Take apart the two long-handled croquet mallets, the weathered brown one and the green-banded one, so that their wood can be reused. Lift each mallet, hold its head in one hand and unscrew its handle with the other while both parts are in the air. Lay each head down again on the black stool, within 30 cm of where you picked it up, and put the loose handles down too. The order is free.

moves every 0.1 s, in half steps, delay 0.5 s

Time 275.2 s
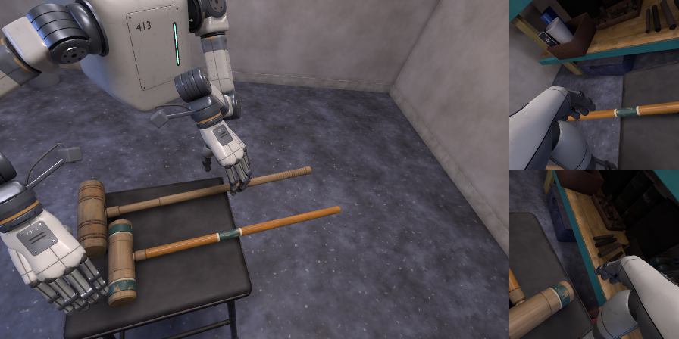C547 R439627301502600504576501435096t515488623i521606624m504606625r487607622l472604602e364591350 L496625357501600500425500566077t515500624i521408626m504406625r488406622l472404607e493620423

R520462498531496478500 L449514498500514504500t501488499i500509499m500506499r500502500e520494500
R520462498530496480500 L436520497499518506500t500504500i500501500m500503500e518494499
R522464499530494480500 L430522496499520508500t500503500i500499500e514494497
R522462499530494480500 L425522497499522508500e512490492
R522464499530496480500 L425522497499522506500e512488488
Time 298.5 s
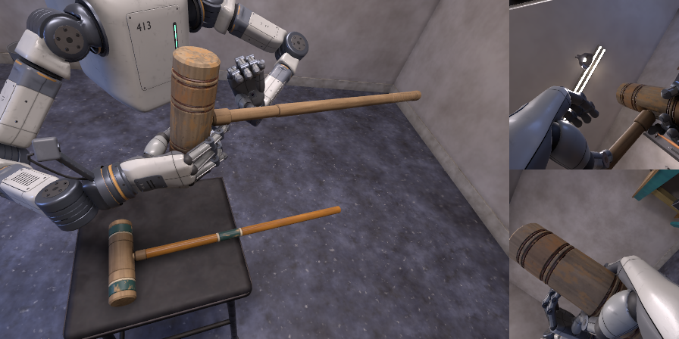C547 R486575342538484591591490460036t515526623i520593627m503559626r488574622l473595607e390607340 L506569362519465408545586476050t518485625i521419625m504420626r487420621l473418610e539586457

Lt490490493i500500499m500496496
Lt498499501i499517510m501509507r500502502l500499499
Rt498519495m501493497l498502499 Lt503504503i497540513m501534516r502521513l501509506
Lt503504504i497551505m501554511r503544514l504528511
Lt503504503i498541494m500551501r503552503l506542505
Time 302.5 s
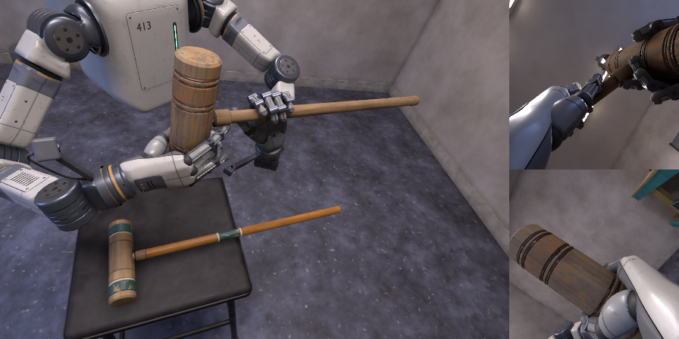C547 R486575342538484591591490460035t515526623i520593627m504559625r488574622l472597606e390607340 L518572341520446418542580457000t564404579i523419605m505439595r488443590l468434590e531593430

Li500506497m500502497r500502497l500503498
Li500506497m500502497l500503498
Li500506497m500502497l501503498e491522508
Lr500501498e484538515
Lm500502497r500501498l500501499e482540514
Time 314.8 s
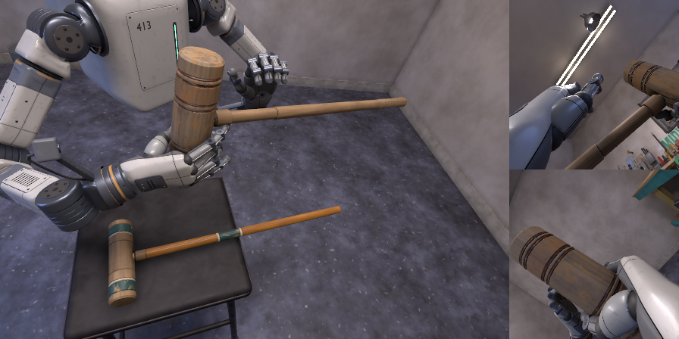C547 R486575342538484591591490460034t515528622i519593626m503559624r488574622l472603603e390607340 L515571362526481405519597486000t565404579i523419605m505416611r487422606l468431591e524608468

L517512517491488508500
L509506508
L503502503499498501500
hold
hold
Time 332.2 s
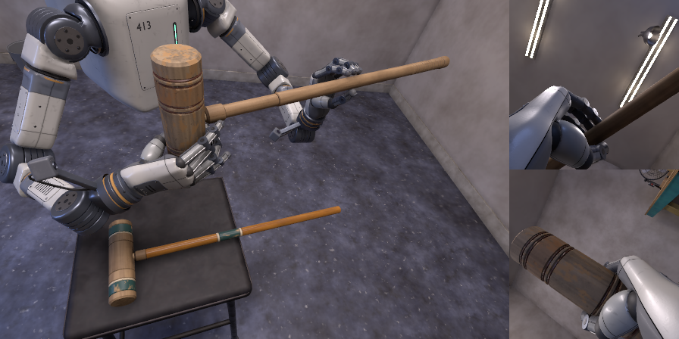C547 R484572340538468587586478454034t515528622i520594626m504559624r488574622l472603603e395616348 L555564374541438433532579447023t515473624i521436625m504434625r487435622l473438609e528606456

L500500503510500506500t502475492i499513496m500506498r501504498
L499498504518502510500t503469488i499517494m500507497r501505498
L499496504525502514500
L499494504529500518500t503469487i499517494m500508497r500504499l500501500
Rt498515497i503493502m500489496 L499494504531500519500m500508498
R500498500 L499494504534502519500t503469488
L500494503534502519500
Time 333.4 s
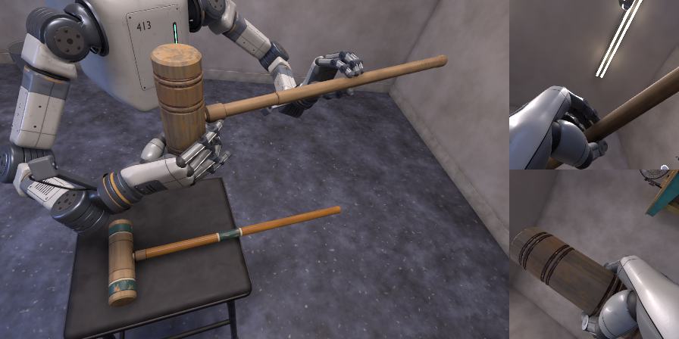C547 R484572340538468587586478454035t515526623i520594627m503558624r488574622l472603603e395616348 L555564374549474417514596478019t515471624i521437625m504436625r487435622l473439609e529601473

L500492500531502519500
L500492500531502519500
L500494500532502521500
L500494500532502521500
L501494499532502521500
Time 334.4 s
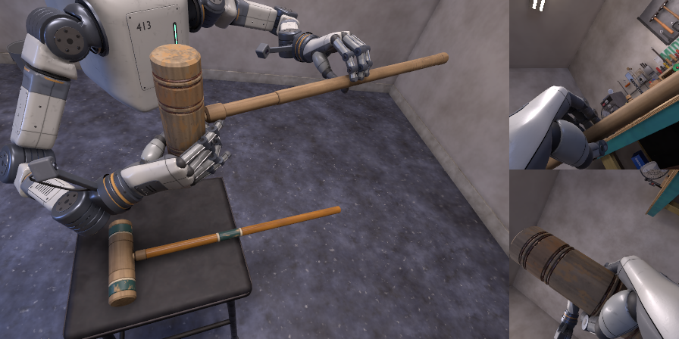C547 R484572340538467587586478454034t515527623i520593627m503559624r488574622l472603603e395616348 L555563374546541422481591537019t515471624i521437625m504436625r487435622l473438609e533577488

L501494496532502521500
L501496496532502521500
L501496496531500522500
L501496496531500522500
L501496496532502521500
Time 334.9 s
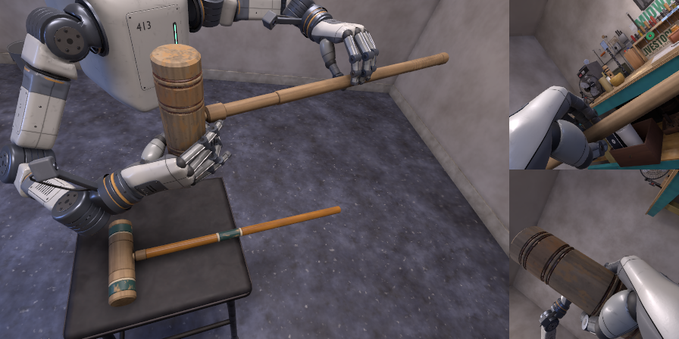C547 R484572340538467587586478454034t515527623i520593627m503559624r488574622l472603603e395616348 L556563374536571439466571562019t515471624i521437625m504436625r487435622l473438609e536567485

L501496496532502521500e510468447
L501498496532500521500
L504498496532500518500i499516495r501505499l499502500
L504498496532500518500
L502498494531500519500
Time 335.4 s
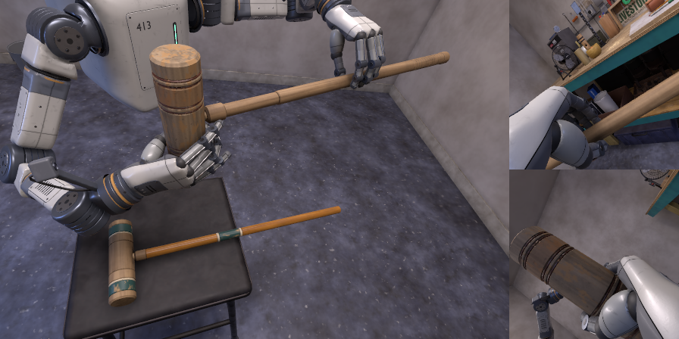C547 R484572340538467587586478454034t515527623i520593627m503559624r488574622l472603603e395616348 L556563374520591464456542580019t515471624i521437625m504436625r487435621l473438609e541560473

L502498494531500519500l499503499
L502498494532500518500
L504500496532498518500
L505500494534498519500
L505502494534498519500
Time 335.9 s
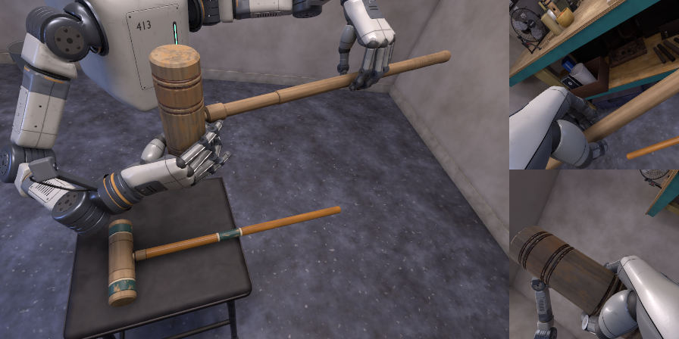C547 R484572340538467587586478454034t515527623i520593627m503559624r488574622l472603603e395616348 L556563374502600493452507588019t515471624i520437625m504437625r488436622l472438609e542552458

L504500496529500518500
R500498503499500499500 L504500496526500515500
L504500498522498511500t503470488l501502500
L501500499515498508500
hold
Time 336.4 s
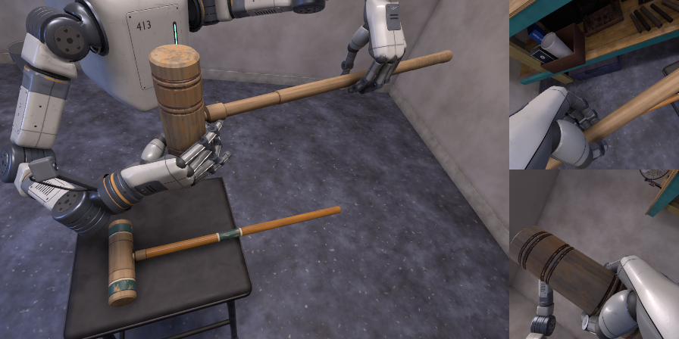C547 R485572340538467586586478454034t515527623i520593627m503559624r488574622l472603603e395616348 L556563373484596524455472585018t515471624i520437625m504437625r488436622l471438609e539544440

hold
hold
L500500500496498499500t501484496i500508498m500503499r500502499l500501500
L500498500490498494500t499500500i500501500m500501500r500501500l500501500
L497498503481498488500t500502500i500498500m500498500r500498500l500498500
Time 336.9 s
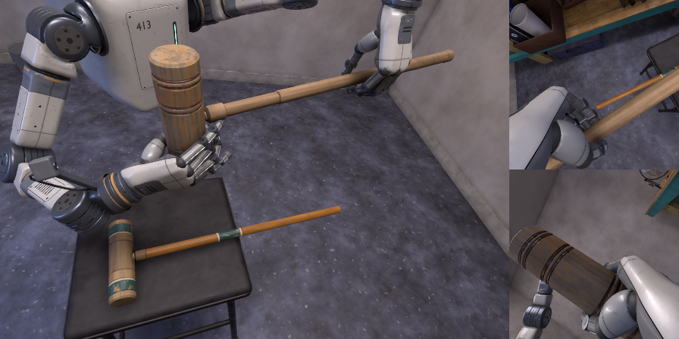C547 R485572340538468587586478454034t515527623i520593627m504559624r488574622l472603603e395616348 L556563373474587542460451577018t515471624i520437625m504437625r488437622l472438609e530538423

L496496504474498485500t500503500i500496500m500496500r500495500l500497500e538518574
L495496506469498483500t501508500i500489500m500489500r500489500l500487500
L495498506466500484500t501510499i500490499m500490500
Rm501492497 L496500507466500484500t500506500i501493500m500494500l500489500
L496498507466500481500t500501500i501498500
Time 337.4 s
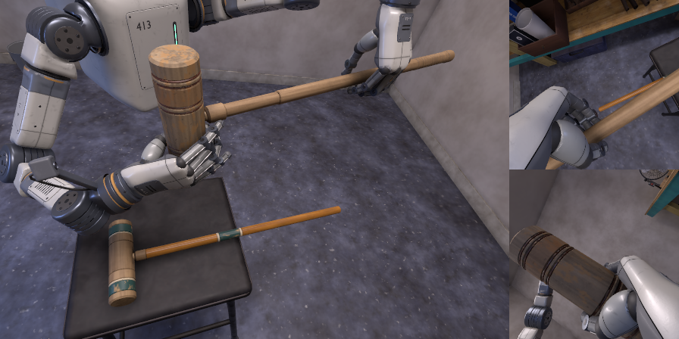C547 R485572340538468587586478454034t515527623i520593627m504559624r488574622l472603603e395616348 L557562373477590537458456579021t515473625i520437626m504437625r488436622l472438609e531539426

L495498506466500481500
L495500506466500481500
L496502507468498482500
R500498500501500496500 L496502507468498482500
L498502506466500481500
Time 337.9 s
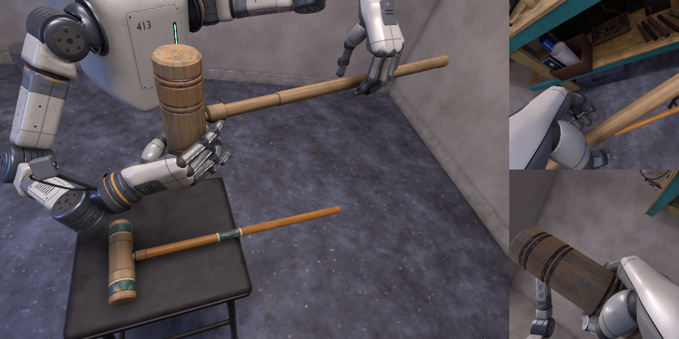C547 R485572340538468587586478454035t515527623i520594627m503559624r488574622l472603603e395616348 L556562374493599509452489587041t515482624i521425625m504426625r488425622l472424609e540545446

L496502504466500481500
L496502504468500482500e489522557
L496504507468500482500
L498504506466498481500
L498504506466498481500
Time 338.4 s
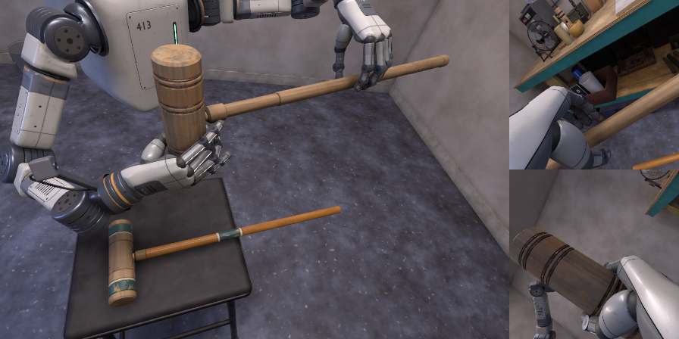C547 R485572340538468587586478454035t515527623i520594627m504559624r488574622l472603603e395616348 L556562374511597477453525584040t515481625i521425626m504426625r488425622l472423609e542554463

L498504506466500481500
R499496501 L498506506466500481500
L499506504466500481500
L499504504466498481500
L499504504466498481500
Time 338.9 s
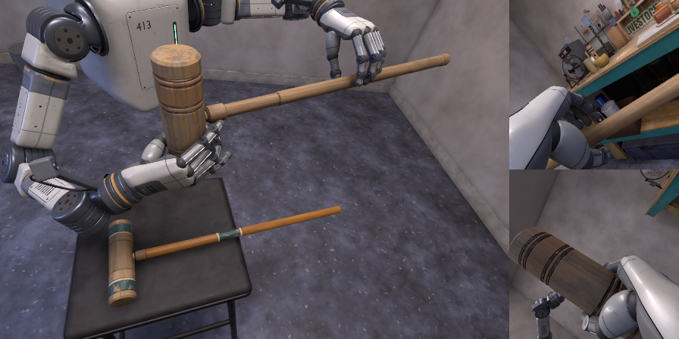C547 R485572340538468587586478454035t515527623i520594627m504559624r488574622l472603603e395616348 L556562374529581449460558571040t515481625i521425626m504426625r488425622l472423609e539561478

L499504501466500481500
L500506503466500481500
L500506503466498481500
L500506503466498481500e492550491
L501504501466498481500
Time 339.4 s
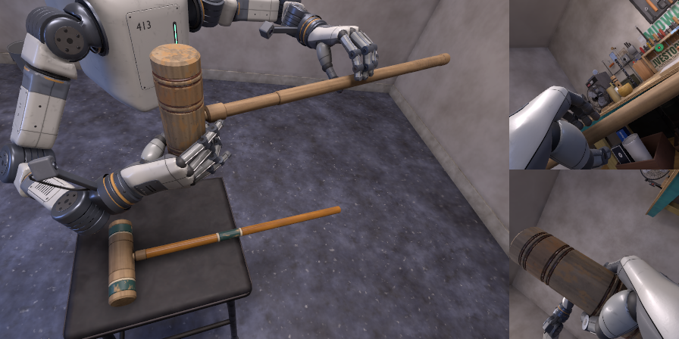C547 R484572340538468587586478454035t515527623i520594627m504559624r488574622l472603603e395616348 L555563375541556428473583549040t515481625i521425626m504426625r488425622l472423609e534569488

L499504501465500479500
L499506501465500479500e490552475
L500506500466498481500
L499506499466498481500
L499506499466500481500
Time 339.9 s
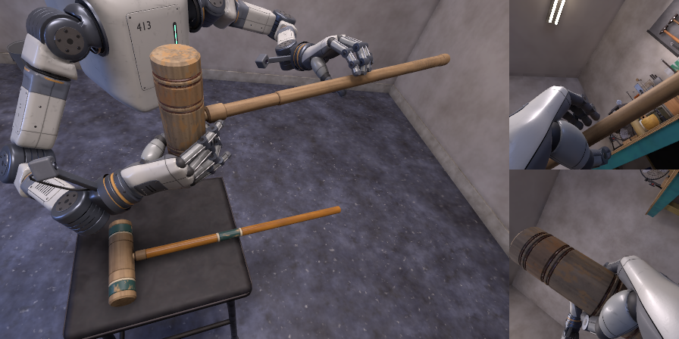C547 R484572340538468587586478454035t515527623i520594627m504559624r488574622l472603603e395616348 L555563375549523416489597520040t515481625i521425626m504426625r488425622l472423609e532581488

L499506499466500478500
L499506499468498479500
Rt501517495i502494501 L500506497466498481500
L500504497466500481500
L501504496468500479500
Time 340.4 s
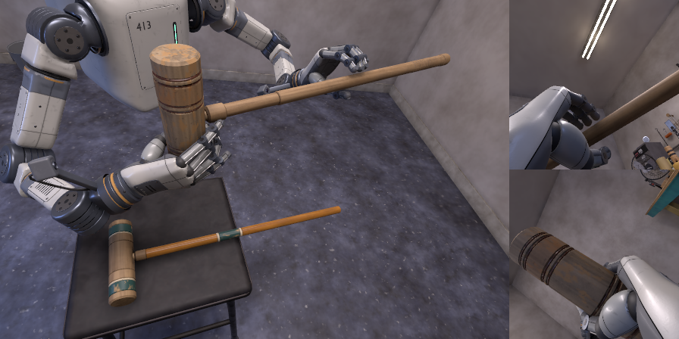C547 R484572340538468587586478454035t515527623i520594627m504559624r488574622l472603603e395616348 L556564375551487415507599489040t515481625i521425626m504426625r488425622l472423609e529595481

Rt500516496i502493501 L503504497466498481500
L503504497466498481500
L503504497468498482500
L501504496472498483500
L500504497479500487500
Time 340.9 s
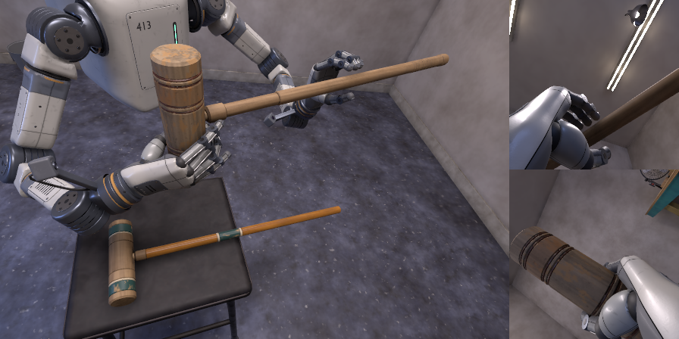C547 R484572340538468587586478454034t516528622i520594627m504559624r488574622l472603603e395616348 L555564375545452425525588459040t515481625i521425626m504426625r488425622l472423609e528604467

L501502499485500492500
L501500499493500496500
hold
hold
L500496503503502497500t500494500i500505500m500505500r500505500l500505500
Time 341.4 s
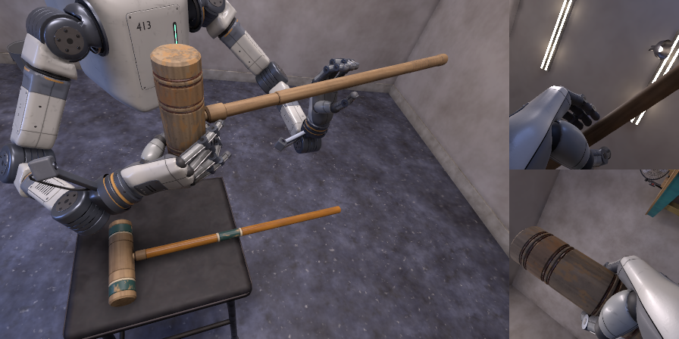C547 R484572340538468587586478454034t516528622i520594627m504559624r488574622l472603603e395616348 L555564374535426443539567437040t515481625i521425626m504426625r488425622l472423609e527606448

L502494504505504491500
L502494504505504491500t500494500i500506500m500505500r500505500l500505500
Rt499515497 L500496503502502494500t499495500i500506500m500505500r500505500l500505500
Lt499495500i500506500m500505500r500505500l500505500
Lt500495500i500506500m500505500r500505500l500505500
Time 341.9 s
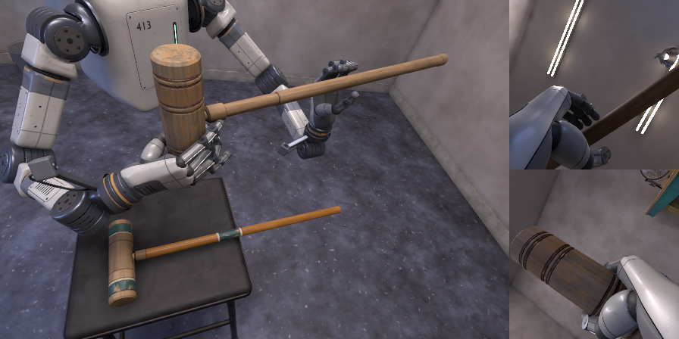C547 R484572340538468587586478454034t516528622i520594627m504559624r488574622l472603603e395616348 L555564374532422446540563433040t515481625i521426626m504426625r488425622l472423609e526606443

Lt500500499i500506500m500505500r500505500l500506500
Rt499517496 Lt500500499i500500499m500502500r500505500l500505500
Lt500493498i500502499m500500499r500506500l500506500
Lt501486497i500503499m500501499r500502500
Lt501484497i499506499
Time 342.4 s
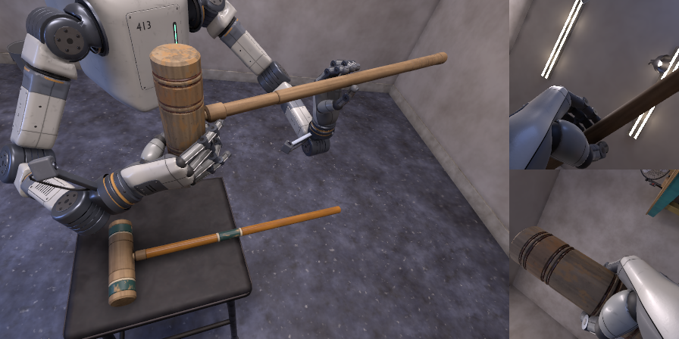C547 R484572340538468587586478454035t515527623i520594627m504559624r488574622l472603603e395616348 L555563375527422443542562434023t515473625i521435626m504435625r488434622l472432609e528604444

Lr500503499
hold
Lt501487497i500506498
Lt501490498i500504499r500503499
R500498500 Lt500497500i500501500m500501500r500501500l500501500
Lt500501500i500499500m500499500r500499500l500499500
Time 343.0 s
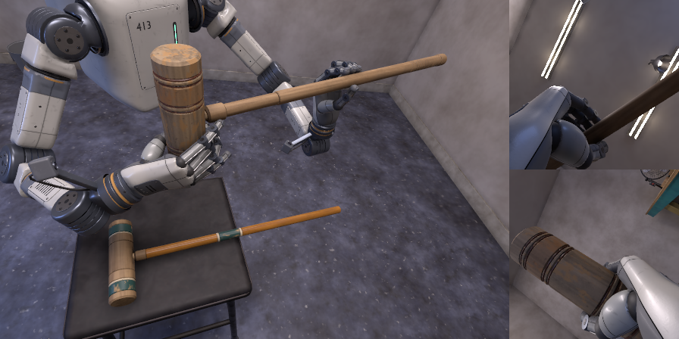C547 R484572340538468587586478454035t515527623i520594627m504559624r488574622l472603603e395616348 L555563375527422443543562434020t515472625i521437626m504437625r488437623l472438610e528604444

Lt500503500i500496500m500496500r500496500l500497500
Lt500504499i500494500m500494500r500496500l499494500
Lt500506499i500492500m500493500r500491499l500491500
Lt500503499i500495500l501491500
Lr500495499
Lt500499500r500499500
hold
L500500503
L500504503
L500508503
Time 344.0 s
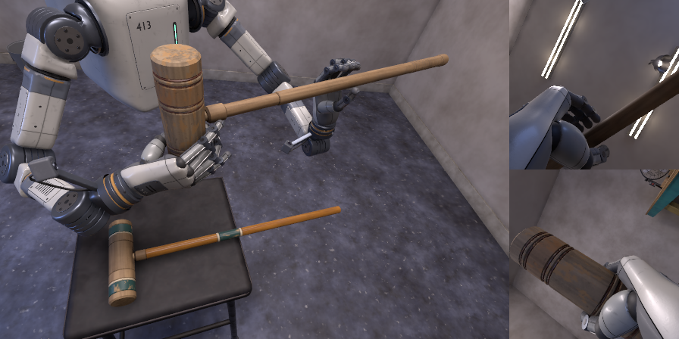C547 R484572340538468587586478454035t515527623i520594627m504559624r488574622l472603603e395616348 L555563375527422443542562434034t515479624i521429626m504429625r487429622l472429610e528604444

L499506501
L499504501
hold
hold
hold
Lt500495500i500506500m500505500r500506500l500503500
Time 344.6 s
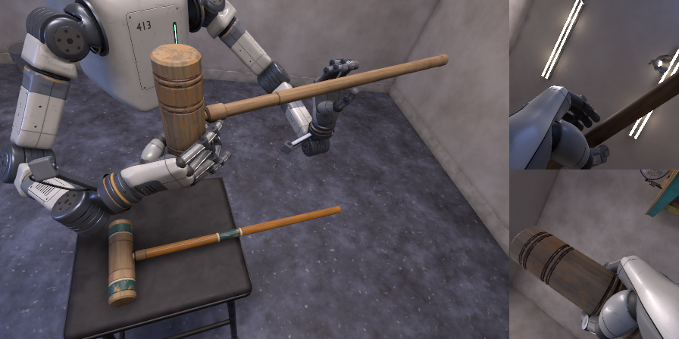C547 R484572340538468587586478454035t515527623i520594627m504559624r488574622l472603603e395616348 L555564375527422443542562434034t515478624i521429626m504429625r487428622l473427610e528604444

hold
Li500506500r500506500l500504500
Lt500496500i500506500m500505500r500506500l500504500
Lt500501500i500501499m500505500r500506500l499505500
Li500501499r500506500l499505500
Lt501496499i500504499m501500500r500502499l500507499
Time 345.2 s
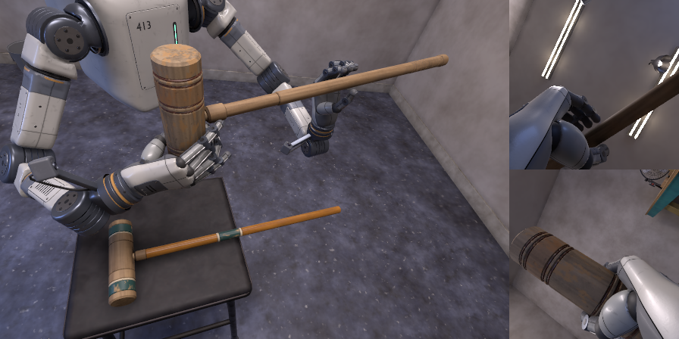C547 R484572340538468587586478454035t515527623i520594627m504559624r488574622l472603603e395616348 L555565375527422443542562434029t515476624i521431626m504431625r487431622l473428610e528605444

Lt501489498i500506499r500502499
Lt501485497i500507499m500500499
Lt501485497m500502499
Lt501487497i500507498r501502499
hold
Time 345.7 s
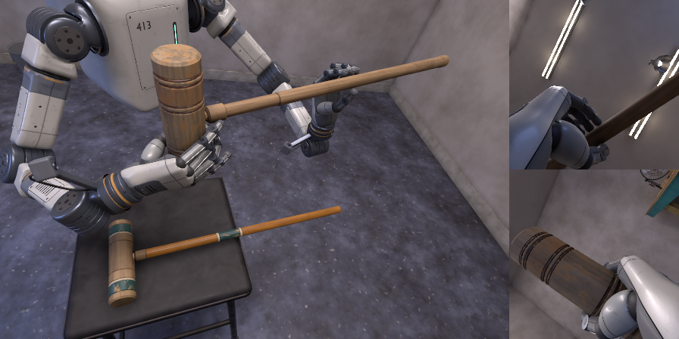C547 R484572340538468587586478454035t515527623i520594627m504559624r488574622l472603603e395616348 L555565375527422443542562434025t515477625i521435625m504437625r487438622l472435610e528605444

hold
L499498501506500502500t502480494i499512496m500504498r500503499
L499496501512500505500t503470489i499517494m500507497r500504499
L499496504520500510500t503468488i499518494
L499496504526498515500m500507498r501505498l500501500
L499496504532498518500i499519493
L499494504534498519500
L498494506532498518500
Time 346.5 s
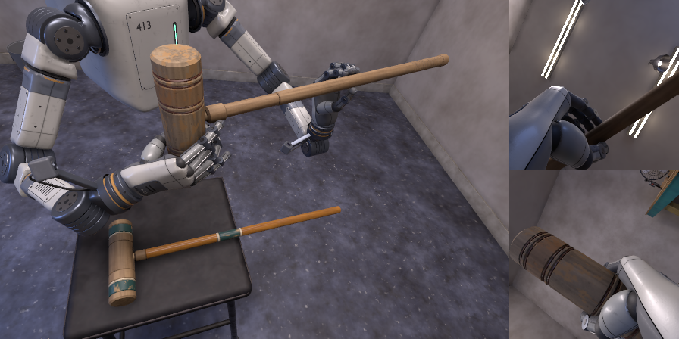C547 R484572340538468587586478454035t515527623i520594627m504559624r488574622l472603603e395616348 L555565375527423442542564435022t515474624i521437625m504436625r488437622l473439609e528605446

L499494504532498518500
L499494504534498519500
L497494503535498518500r500504499
L499494501534500516500
L499494501534500519500
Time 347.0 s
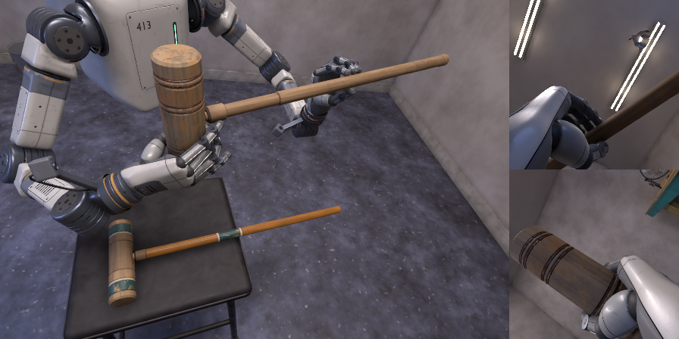C547 R484572340538468587586478454034t515527623i519593627m504559624r488574622l472603603e395616348 L555564376537444426533583454021t515473624i521437625m504437625r488437622l473440609e530603463

L500494503534498519500
L499492501535498518500
L500492500532498518500
Rt498516496 L500492500534498519500
L500492500535498518500
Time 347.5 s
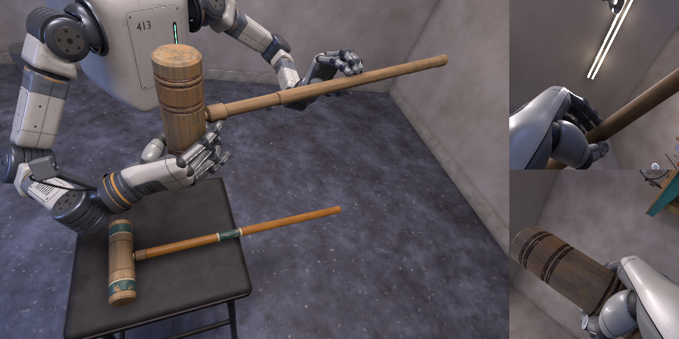C547 R484572340538468587586478454034t516527623i519592627m504559624r488574622l472603603e395616348 L555564376545477414518597484021t516473624i522437626m504437625r488438622l473440609e530595479

L500494500535498518500
L501496499534498519500
L500494497534498519500e510442506
L500494497532498518500
L501496499532498518500e510448495
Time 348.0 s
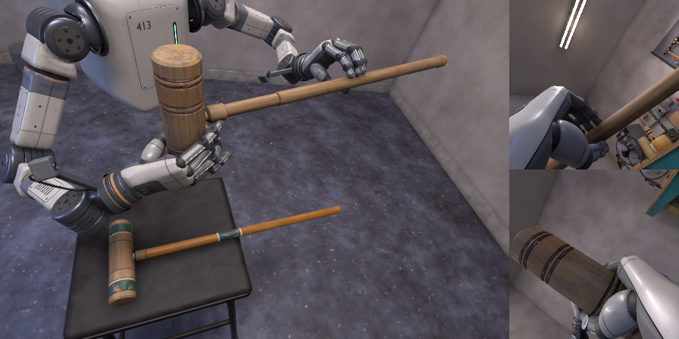C547 R484572340538468587586478454034t516527623i519593627m504559624r488574622l472603603e395616348 L555563376548513413500599515021t516473624i521437626m504437625r487438622l473440609e530585489

L501498499535498518500t501469488
L501496499535498518500
L501496496535498518500
L501496496537498519500
L501496496537498519500
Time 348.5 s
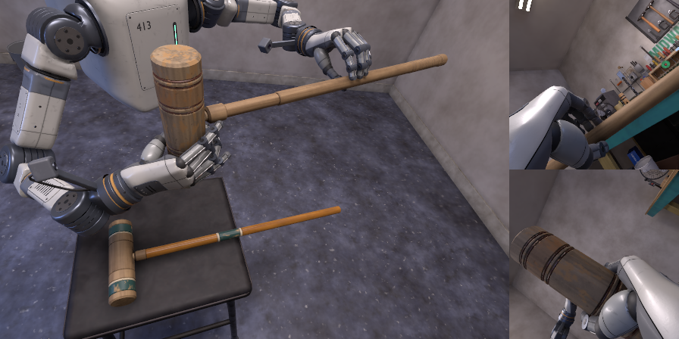C547 R484572340538468587586478454034t515527623i519593627m504559624r488574622l472603603e395616348 L555562376545546423484588544021t516473624i521437626m504437625r487438622l473440609e532571491

L501498496535498518500
L500498494535498518500
L500496494534500519500
L501496496534500519500
L501498496535498518500
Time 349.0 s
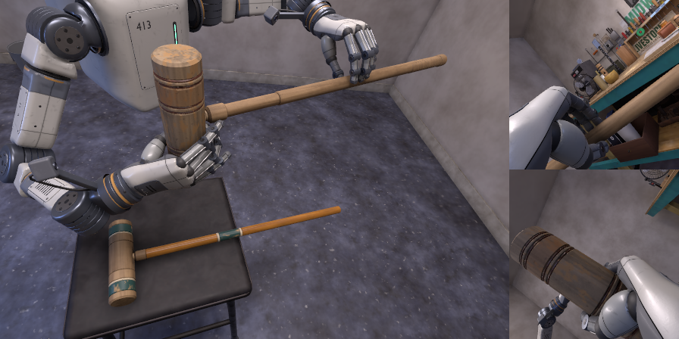C547 R484572340538468587586478454034t515527623i519593627m504559624r488574622l472603603e395616348 L556562376535575444469566568021t516473624i521437626m504437625r487438622l473440609e536561485

Rt497516496i504494501m501492498 L502498494535498518500e504458442
L502498494535498518500
L502498494534498516500
L502500494534498516500
Ri503495501m500490496 L502500494535498518500
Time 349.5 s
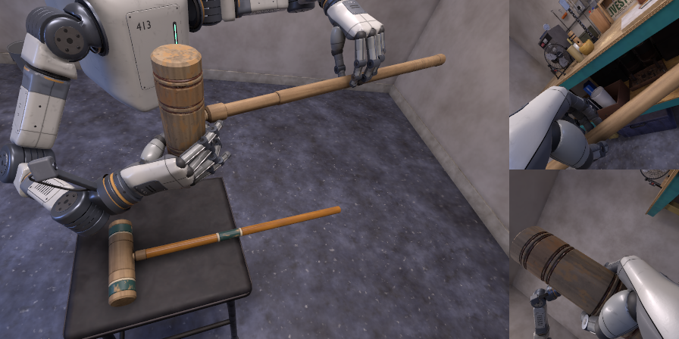C547 R484572340538468587586478454034t515527623i519593627m504559624r488574622l472603603e395616348 L556562375521593471459535584021t515473624i521437626m504437625r487438622l473440609e540553472

L504500493535498518500
L504500493535498518500e479468430
L502502494534498516500
Ri503494501m501492497 L502500494532498515500
R501498501500502497500 L505502494531498517500
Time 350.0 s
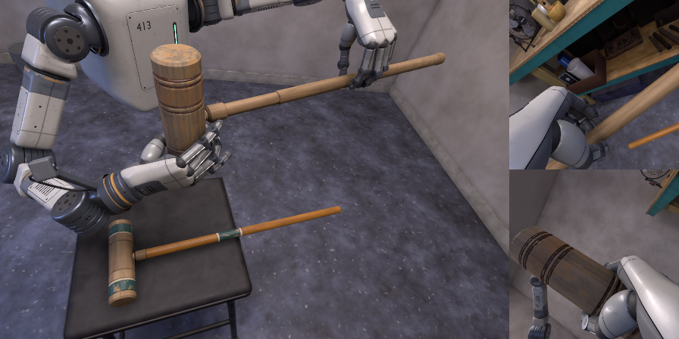C547 R484572340538468587586478454034t515527623i520593627m504560625r488574622l472603603e395616348 L556562375504600502455500589021t515473624i521437625m504437625r487438622l473440609e540544456

L504502496525498511500
L501502499517498507500
hold
L500500500503500500500t501469488i499520492m501507497
hold
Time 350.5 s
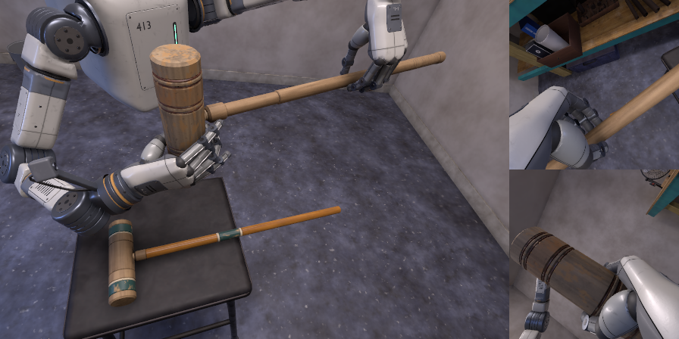C547 R484572340538467587586478454034t515527623i520593627m503559625r488574622l472603603e395616348 L556562375487593534456464583021t515473624i521437625m504437625r487438622l473440609e535537436

hold
L500500500496500496500t500481494i499512496m500504498r500502499
L500500500490500494500t500497500i499502500m500501500r500501500
L499500501480502490500t500502500i500498500m500498500r500498500l500498500
L495500503472502486500t500503500i500496500m500496500r500496500l500496500
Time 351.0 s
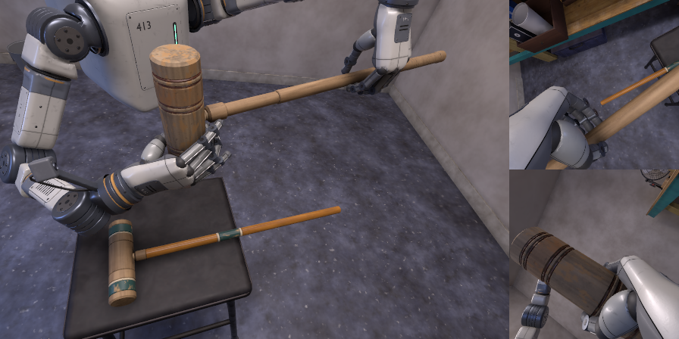C547 R484572340538467587586477454035t515527623i521593627m503559625r488574622l472603603e395616348 L556562375480587546459450576021t515473624i521437625m504436625r487437622l473440609e529535425

L495498506468502482500t501506500i500492500m500492500r500492500l499488500
L496498507465502482500t501508500i500489500m500490500r500490500l499486501
L496500507465502482500t500505500i500493500m500493500l500489500
Rt499517496i502493501m502491496 L496500507465502482500m500497500l500494500e514520574
L496500507466502484500t500499500i500501500
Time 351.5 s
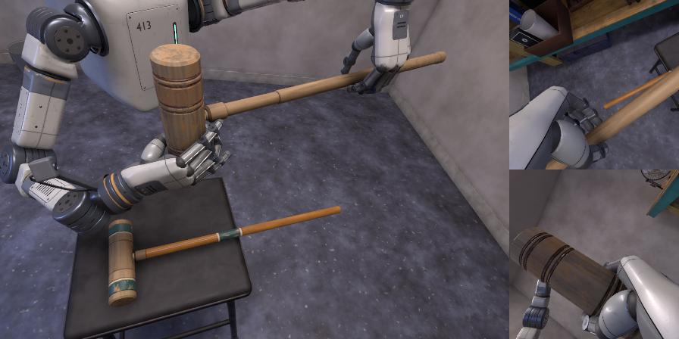C547 R484572340538467587586477454035t514527623i521594627m503559625r488574622l472603603e395616348 L556562374484591539457458580024t514475625i521435626m504436626r487437622l473440609e533536431

L496500507466502484500
L498500506468502482500
L498502506466502481500
L496502507465502482500
L496502507466502484500
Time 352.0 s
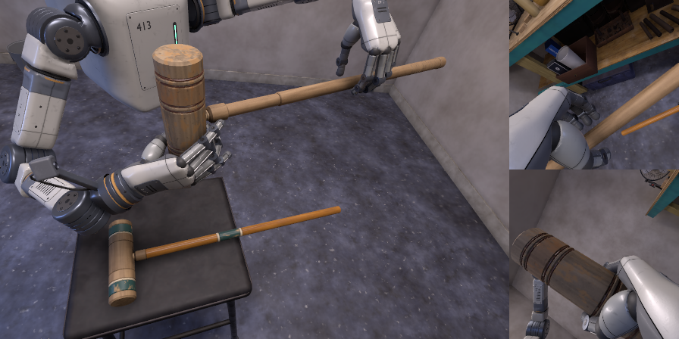C547 R485572340538468587586478454035t514527623i521594627m503559625r488574622l472603603e395616348 L556562375501600509454493589042t515482625i522425626m504425625r487426622l473424609e540542452

L498502506466502484500
Rt500517496i501493501 L498504506466502484500
L498504506468502482500
L498504506466502481500
L498504506465502482500
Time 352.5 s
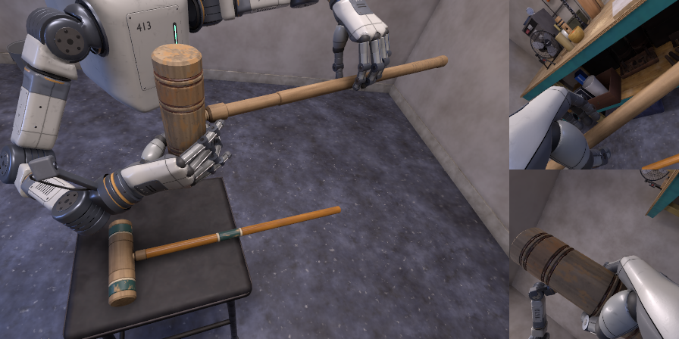C547 R485572340538468587586478454035t514527623i521594627m504559625r488574622l472603603e395616348 L556562375519595477458529586040t515481625i521426626m504425625r487425622l472423609e540550470

L499504504466502484500
L499506504465502482500
L499506504465502482500
L499506504468500482500
L500504503468500482500
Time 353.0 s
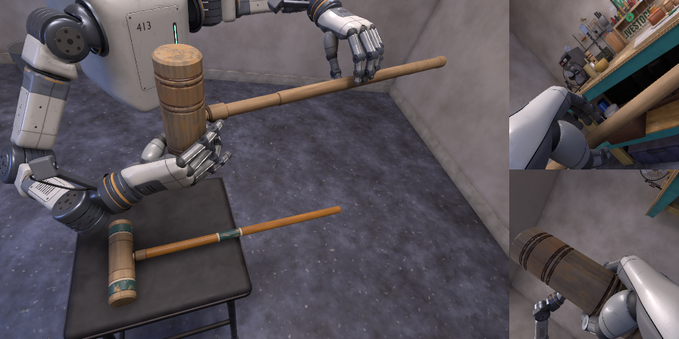C547 R485572340538468587586478454035t515527623i521594627m504559625r488574622l472603603e395616348 L556562376533579449467561572040t515481625i521426626m504425625r487425622l472423609e537559483

L500504503468502482500
L500504503469502483500
L500504503468500482500
L499504501466502481500e502532486
L499506501465502482500
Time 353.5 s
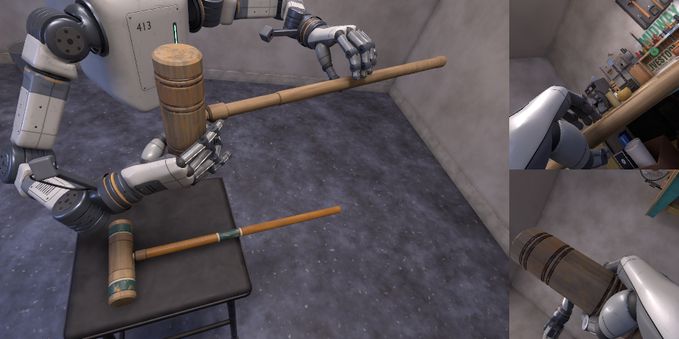C547 R485572340538468587586478454035t515527623i521594627m504559625r488574622l472603603e395616348 L555563376543553427480584550040t515481625i521426626m504425625r487425622l472423609e533567491

L500504500465502482500
L500506500466502481500
L500506500466502481500
L500506500466502481500
L499506499466502481500
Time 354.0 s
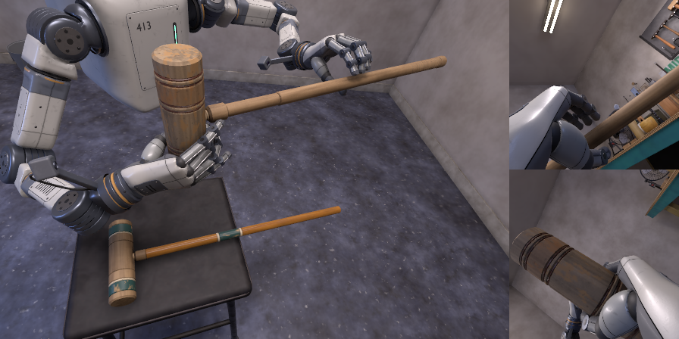C547 R485572340538468587586478454035t515527623i521594627m504559625r488574622l472603603e395616348 L556563376548522415496597523040t515481625i521426626m504425625r487425622l472423609e532575490

L499506499466502481500
L501506499466502481500
L501506499466502481500
Rt501517496i500493501 L500504497465502482500
L501504496465502482500
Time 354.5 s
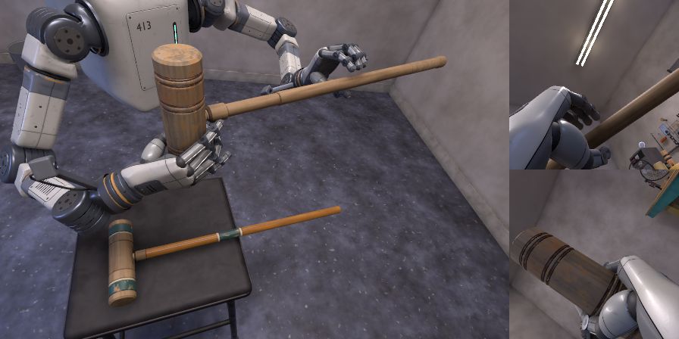C547 R485572340538468587586478454035t515527623i521594627m504559625r488574622l472603603e395616348 L556564376547486413514599491040t515481625i521426626m504425625r487425622l472423609e533587482

L503504497468500482500
L503504497468500482500
L503504497469502483500
L503504497474502487500
L501502499483500493500
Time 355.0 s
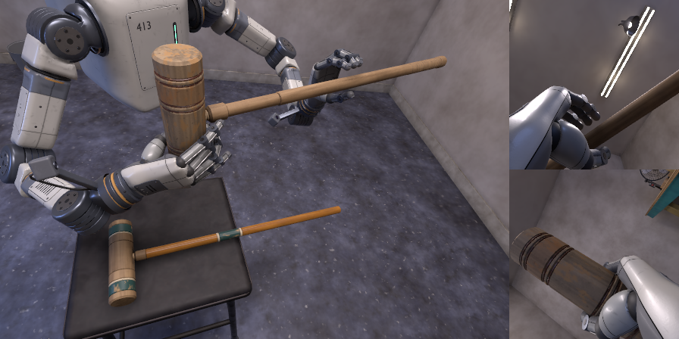C547 R485572340538468587586478454035t515527623i521594627m504559625r488574622l472603603e395616348 L555564376539451422530587460040t515481625i521426626m504425625r487425622l472423609e533597467

L501500499491500495500
Rt498517496
hold
hold
L500502500499498501500t500494500i500506500m500505500r500506500l500505500
